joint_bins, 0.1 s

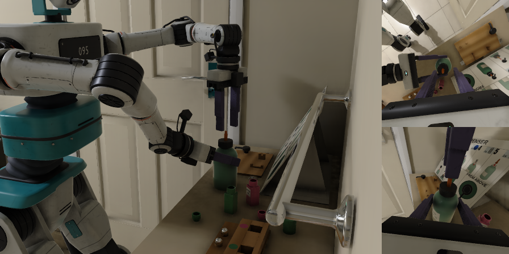R joints 89 4 -129 97 -15 -38 -58, 501 171 93, 55 72 -42, 79 -61 0, 73. L joints 101 36 -97 91 -81 90 -157, 501 178 198, 0 0 -100, 51 86 0, 53. Torso joints 335. Base. Camera 674 -901 503, -25 93 -28, 97 25 -1

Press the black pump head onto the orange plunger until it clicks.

128 128 128 128 128 128 128 126 128 137 128 128 127 129 128 106 128 128 128 128
